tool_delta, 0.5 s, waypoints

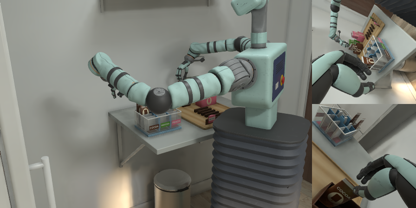R 149 521 1942, -7 100 -4, -85 -8 -52, 13, tips 12 26 105, 20 52 105, 5 53 106. L -176 420 1324, -20 93 30, -70 8 -71, 13, tips 12 -27 104, 21 -53 105, 5 -52 105. Base. Camera 701, -1 33 94, 100 2 0

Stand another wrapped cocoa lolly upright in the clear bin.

R500500518501501499491t500506500i500495500m500494500 L500500500500500500501t500500500i500500500m500500500
